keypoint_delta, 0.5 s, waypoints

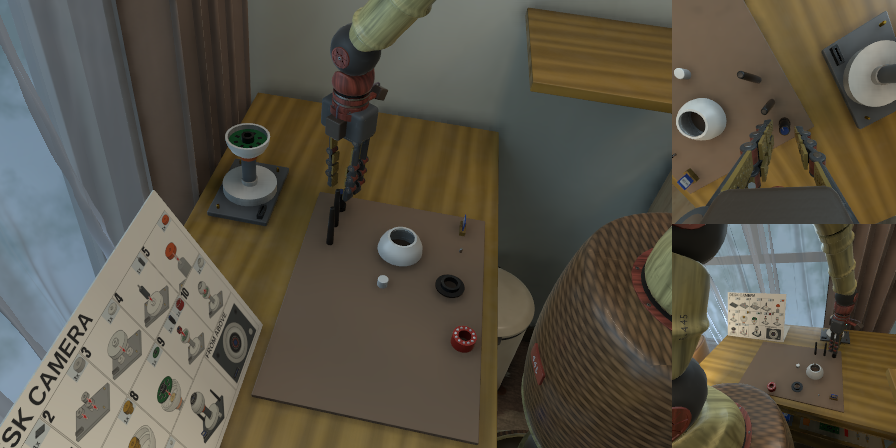R 61 751 899, 0 100 0, -77 0 63, 34. Camera 829, 4 69 72, 100 -6 0

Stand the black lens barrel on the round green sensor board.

R500524500499501501499501501
